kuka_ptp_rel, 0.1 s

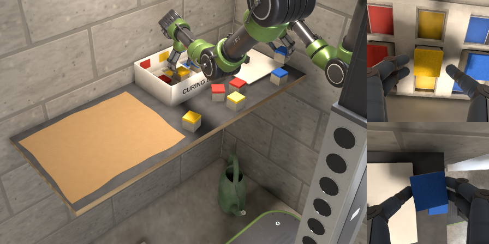R joints 11 -5 117 -9 -82 158, 430 -357 109, -22 -33 -92, -97 -3 24, 45, tips 0 -31 144, 12 32 146, -12 31 146. L joints -15 32 60 38 -78 100, 661 -3 75, 10 0 -100, 0 -100 0, 58, tips 0 38 145, 12 -37 146, -12 -37 146. Torso joints 694. Base. Camera -476 1037 1025, 57 -53 -63, -67 -74 1

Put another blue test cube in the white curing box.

R: PTP_REL {A1 -1.90, A2 1.59, A3 -0.29, A4 0.93, A5 -1.07, A6 -2.12}
R: GRIP(30.3)
L: PTP_REL {A1 -0.30, A2 -0.61, A3 3.27, A4 -0.54, A5 -2.15, A6 0.97}
L: GRIP(65.4)
L: SET_thumb({thumb_x 0.0, thumb_y 1.8, thumb_z 0.5})
L: SET_index({index_x 0.0, index_y -1.8, index_z 0.0})
L: SET_middle({middle_x 0.0, middle_y -1.8, middle_z 0.0})
